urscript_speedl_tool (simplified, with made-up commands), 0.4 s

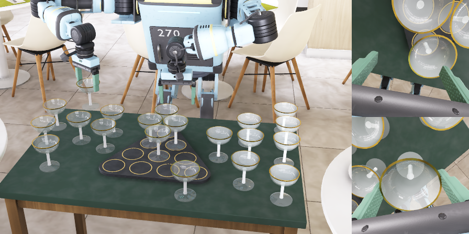R -349 783 1720, -1 100 0, -74 0 67, 91. L 0 807 1627, 1 100 1, -99 1 11, 106. Base. Camera 960, 0 48 88, 100 1 0

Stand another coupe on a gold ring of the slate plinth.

right: speedl(in_tool([0.054, -0.162, -0.147, 0.00, -0.01, 0.25]), a=5)
right: rq_move(59)
left: speedl(in_tool([-0.039, -0.233, -0.009, 0.00, 0.00, -0.27]), a=5)
left: rq_move(8)
set_base([0.000, 0.000, 0.000])
